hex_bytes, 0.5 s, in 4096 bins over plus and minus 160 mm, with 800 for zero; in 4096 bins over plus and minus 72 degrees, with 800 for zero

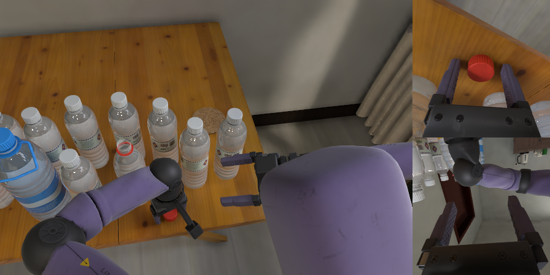R 57 496 276, -95 31 3, -4 0 -100, 68. L -58 712 309, 0 100 0, -87 0 -50, 54. Camera 1431, 3 80 60, 100 -4 0

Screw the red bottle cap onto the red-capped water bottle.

8008008008008008000008007FC7FF8008008009A5
